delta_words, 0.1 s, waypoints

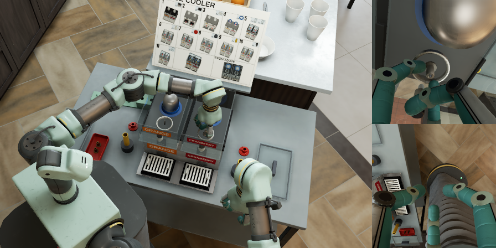R 204 1107 412, 0 100 0, -75 0 -67, 31, tips 0 -23 147, 20 12 147, -21 12 147. L 137 1272 804, 2 100 -3, 82 0 57, 33, tips 0 -29 101, 20 -11 146, -20 -11 146. Base. Camera 1512, 3 84 54, 100 -4 0

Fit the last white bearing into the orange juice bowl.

R right 0 tipaway 0 close 1t500501500i500499500m501500500 L up 30 tipaway 1 close 1t500500501i500500500m500500500 B500500500
